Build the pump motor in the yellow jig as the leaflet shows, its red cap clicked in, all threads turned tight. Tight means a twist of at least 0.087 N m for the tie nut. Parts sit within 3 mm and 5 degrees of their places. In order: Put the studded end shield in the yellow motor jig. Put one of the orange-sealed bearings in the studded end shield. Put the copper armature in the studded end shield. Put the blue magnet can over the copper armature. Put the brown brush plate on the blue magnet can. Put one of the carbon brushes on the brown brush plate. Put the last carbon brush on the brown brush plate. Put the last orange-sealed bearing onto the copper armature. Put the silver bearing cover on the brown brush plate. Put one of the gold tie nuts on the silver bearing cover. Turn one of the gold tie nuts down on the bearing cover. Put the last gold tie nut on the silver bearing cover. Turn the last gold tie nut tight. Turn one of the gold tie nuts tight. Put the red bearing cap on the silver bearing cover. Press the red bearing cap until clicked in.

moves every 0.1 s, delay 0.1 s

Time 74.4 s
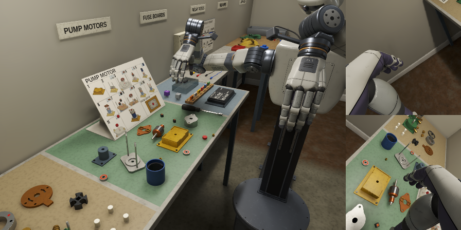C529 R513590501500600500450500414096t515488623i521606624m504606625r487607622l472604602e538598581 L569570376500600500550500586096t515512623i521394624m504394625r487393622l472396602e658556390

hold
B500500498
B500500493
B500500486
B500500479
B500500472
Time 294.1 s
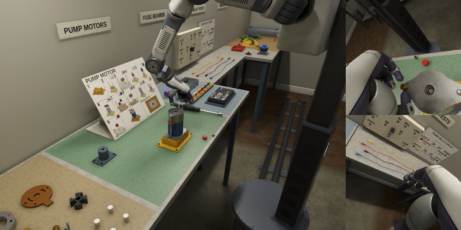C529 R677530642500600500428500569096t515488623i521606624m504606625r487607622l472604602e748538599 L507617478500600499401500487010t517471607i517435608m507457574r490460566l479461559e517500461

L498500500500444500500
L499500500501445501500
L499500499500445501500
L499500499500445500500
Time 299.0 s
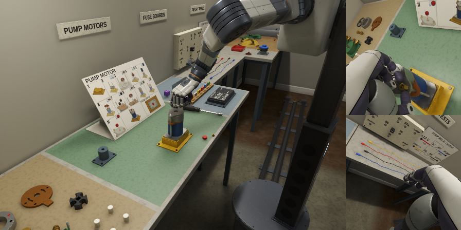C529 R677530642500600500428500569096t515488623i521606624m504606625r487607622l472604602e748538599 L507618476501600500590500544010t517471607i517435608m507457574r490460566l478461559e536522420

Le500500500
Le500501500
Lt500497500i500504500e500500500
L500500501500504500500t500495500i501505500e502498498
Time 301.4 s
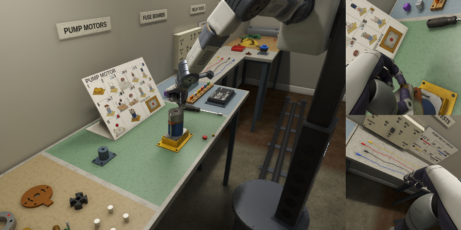C529 R678530642500600500428500569096t515488623i521606624m504606625r487607622l472604602e748538599 L506618478500600500529500404000t518465606i519445608m507457564r490459557l479460552e543506413

L500500502500543499500
L501500501500544500500m500499500r499499499l500499500
L501500501500543500500
L501500501500543500500
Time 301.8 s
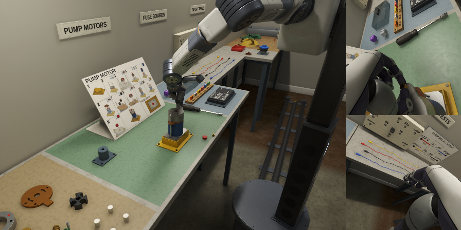C529 R677530642500600500428500569096t515488623i521606624m504606625r487607622l472604602e748538599 L506618478500600500473500404000t518465606i519445608m507455563r490458556l478459551e541513415

L501500501500542500500
L501500501500543500500
L501500500499543500500
L501500500499543500500
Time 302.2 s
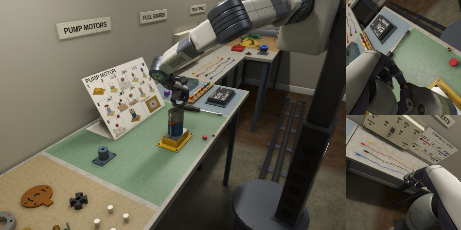C529 R677530642500600500428500569096t515488623i521606624m504606625r487607622l472604602e748538599 L507618478500600501426500433000t518465606i519445608m507455563r489458556l478458551e536523419

L501500500499543500500
L501500500500543499500
L501500500499543499500
L501500500500543500500
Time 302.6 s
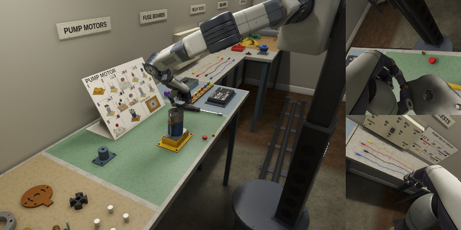C529 R677530642500600500428500569096t515488623i521606624m504606625r487607622l472604602e748538599 L507618478500600501402500482000t518465606i519445608m507455563r489458556l478458551e532532426

L502500499500543501500
L502500499500543500500
L501500499499542500500
L501500499499536500500
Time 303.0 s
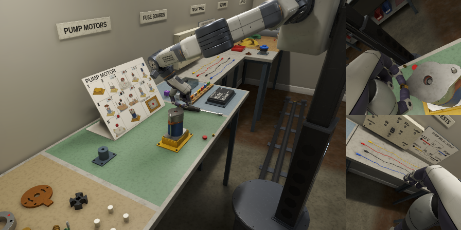C529 R677530642500600500428500569096t515488623i521606624m504606625r487607622l472604602e748538599 L508618478500600500407500538000t518465606i519445608m507455563r489458556l478458551e529536432

L501500500500526500500
L501500500500515500500
L500500500
hold
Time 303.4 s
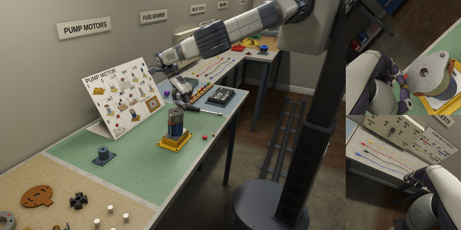C529 R677530642500600500428500569096t515488623i521606624m504606625r487607622l472604602e748538599 L508618478500600500424500565000t518465606i519445608m507455563r489458556l478458551e528538434

L500500500500500500500
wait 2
Lt501491495i502509494
Lt500498499i500502499
Lt500502500i499498500
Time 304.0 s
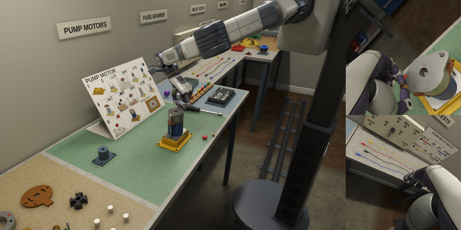C529 R677530642500600500428500569096t515488623i521606624m504606625r487607622l472604602e748538599 L508618478501600500424501565000t518465606i520445608m507455563r489458556l478458551e528538434

Lt500504500i498496500
Lt500507501i499490499m500500502r500501501l500501501
Lt500508501i499491499m500501505r501503503l500500503
Lt500502500i499494500m500502507r500502506l500501503
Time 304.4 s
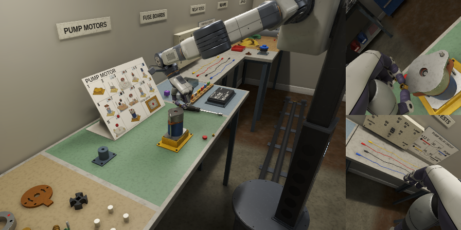C529 R677530642500600500428500569096t515488623i521606624m504606625r487607622l472604602e748538599 L508618478501600500424500565007t518469606i519440608m507455563r489458556l478459551e528538434

Li499499500m500501508r500501505l501503504
Ll501502505
Lm499500504r500500502l500500503
L500499500500497500500r500500502l500499503
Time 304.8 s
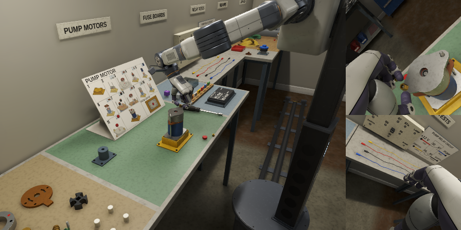C529 R677530642500600500428500569096t515488623i521606624m504606625r487607622l472604602e748538599 L508618478500600500424500565011t518471606i518435608m507457572r490460562l478461556e528538434

L500499501500490500500r500500502l501500502
L499500501500479500500r500500502l501500501e500495497
L499501501500463500500r500500502l501500501
L499500500500451500500
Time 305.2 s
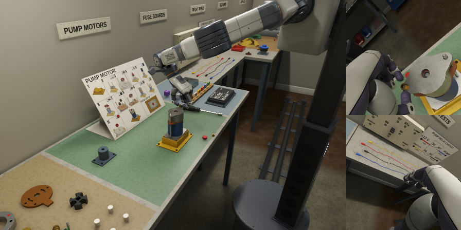C529 R677530642500600500428500569096t515488623i521606624m504606625r487607622l472604602e748538599 L508618478500600500417500556010t518471606i518435608m506457574r490460564l479461559e528537434

L499499500500446500500
L499500500500445500500
L498500500500444500500
L498500500500444500500
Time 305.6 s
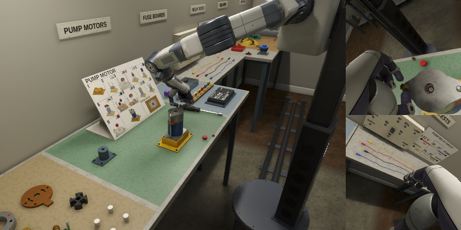C529 R677530642500600500428500569096t515488623i521606624m504606625r487607622l472604602e748538599 L508618478500600499400500493010t518471606i518435608m506457574r490460566l479461560e531533429

L498499500501444501500
L499500500501445501500
L499500499501444500500
L499500499500444500500
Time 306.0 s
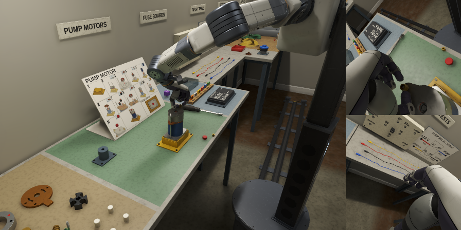C529 R677530642500600500428500569096t515488623i521606624m504606625r487607622l472604602e748538599 L507618478500600500431500428010t518471606i518435608m506457574r490460566l479461560e536524420

L499500498500445500500
L500500498500445501500
L501500498500445501500
L501500498500445501500
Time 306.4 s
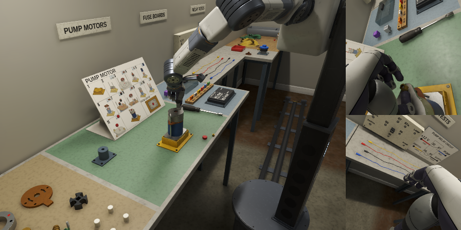C529 R677530642500600500428500569096t515488623i521606624m504606625r487607622l472604602e748538599 L506618478501600500496500400010t518471606i518435608m506457574r490460566l479461560e541511414

L501500499500447500500
L500500499500448501500
L499500500500447501500
L500500499500446501500
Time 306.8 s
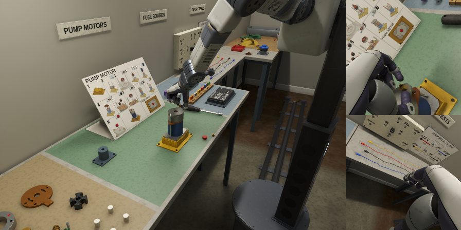C529 R678530642500600500428500569096t515488623i521606624m504606625r487607622l472604602e748538599 L507617477501600500562500421010t518471606i518435608m506457574r490460566l479461560e542503415

L501500498500445500500
L501500497499445500500
L501500499499445500500
L501501500499448500500
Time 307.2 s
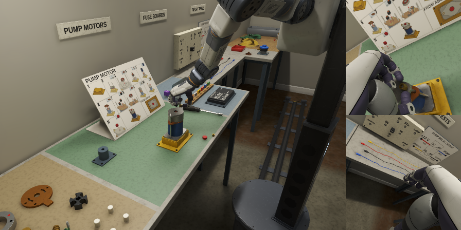C529 R677530642500600500428500569096t515488623i521606624m504606625r487607622l472604602e748538599 L507617477501600501598500481010t518471606i518435608m506457574r490460566l479461560e540508416

L501501501499460500500
L500501501499474500500
L499500501499487500500
hold
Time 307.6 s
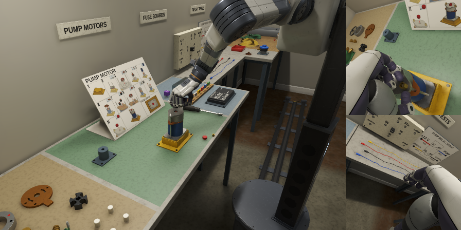C529 R677530642500600500428500569096t515488623i521606624m504606625r487607622l472604602e748538599 L507618477501600500593499536010t518471606i518435608m506457574r490460566l479461560e538522418

hold
hold
L499500500500501500500
L499500500500505501500
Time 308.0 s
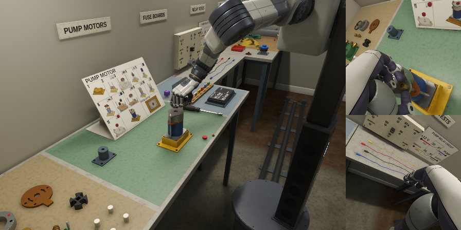C529 R677530642500600500428500569096t515488623i521606624m504606625r487607622l472604602e748538599 L507618477501600500592499540010t518471606i518435608m506457574r490460566l479461560e537523418

L499500499500509501500
L499501500500512500500
L499500500500512500500
L499500500500508500500
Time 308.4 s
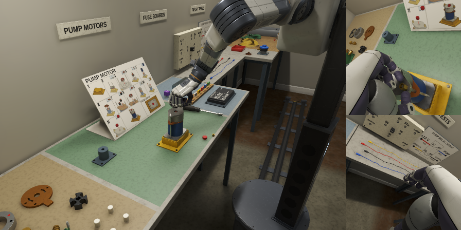C529 R677530642500600500428500569096t515488623i521606624m504606625r487607622l472604602e748538599 L507618477500600500596500529010t518471606i518435608m506457574r490460566l479461560e538521417

hold
hold
Lt500495500i501505500
hold
Li500505500
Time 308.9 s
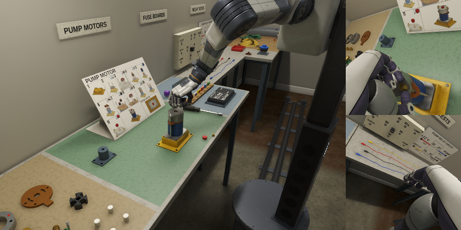C529 R677530642500600500428500569096t515488623i521606624m504606625r487607622l472604602e748538599 L507618477500600500597500524009t518470606i518436608m506457574r490460566l479461560e538519417

Li500505500
Lt499503500i500505500
L500500500i501505500
Lt500503500i501505500
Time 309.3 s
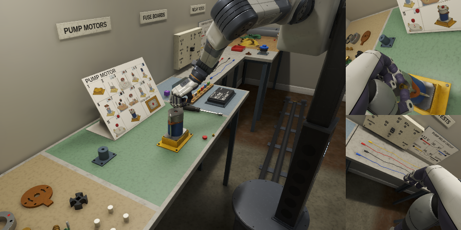C529 R677530642500600500428500569096t515488623i521606624m504606625r487607622l472604602e748538599 L507618477500600500597500524003t518467607i518442608m506457574r490460566l479461560e538519417

Lt500500499i500501499
Lt501493497i501505496m500500499r500500499l500500499
Lt501487495i502510493m501500497r500500497l500500497
Lt502485493i503513491
